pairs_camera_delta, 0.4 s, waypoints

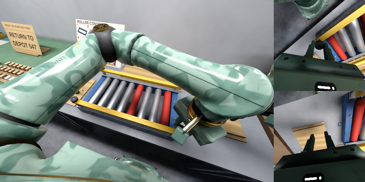R 320 88 325, 1 61 79, -95 -23 19, 33. L 152 130 313, 0 61 79, -38 -73 56, 29. Base. Head 17 52. Camera 466, 0 -62 -78

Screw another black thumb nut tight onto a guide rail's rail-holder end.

R: position x=+0 y=+0 z=+0 | L: position x=+0 y=+7 z=+8 grip=-29 | base forward=+0 left=+0 turn_left=+0.0 | head pan=-0.1 tilt=+0.0
